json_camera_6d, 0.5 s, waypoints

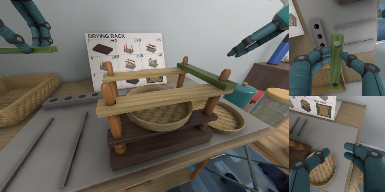R 303 -148 317, -37 36 86, 82 -32 48, 30, tips 0 -24 145, 12 23 147, -12 24 146. L -264 -120 226, 0 84 54, 2 54 -84, 20, tips 0 18 145, 12 -19 146, -12 -19 146. Base. Head -16 33. Camera 265, 0 -84 -55
{"right": {"position": [0.303, -0.148, 0.317], "rotation": [-0.448, -0.876, 0.181, 0.815, -0.317, 0.484], "gripper": 0.030, "thumb": [0.000, -0.024, 0.145], "index": [0.012, 0.023, 0.147], "middle": [-0.012, 0.024, 0.146]}, "left": {"position": [-0.264, -0.120, 0.226], "rotation": [1.000, -0.011, 0.020, 0.023, 0.541, -0.841], "gripper": 0.020, "thumb": [0.000, 0.018, 0.145], "index": [0.012, -0.019, 0.146], "middle": [-0.012, -0.019, 0.146]}, "base": [0.000, 0.000, 0.000], "head": [-0.272, 0.579]}

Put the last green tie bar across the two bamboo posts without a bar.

{"right": {"position": [0.303, -0.147, 0.317], "rotation": [-0.448, -0.875, 0.182, 0.815, -0.317, 0.485], "gripper": 0.030, "thumb": [0.000, -0.024, 0.145], "index": [0.012, 0.023, 0.146], "middle": [-0.012, 0.023, 0.146]}, "left": {"position": [-0.224, -0.127, 0.209], "rotation": [0.924, -0.203, 0.324, 0.382, 0.508, -0.772], "gripper": 0.006, "thumb": [0.000, -0.008, 0.131], "index": [0.012, 0.003, 0.137], "middle": [-0.012, 0.003, 0.137]}, "base": [0.000, 0.000, 0.000], "head": [-0.268, 0.576]}
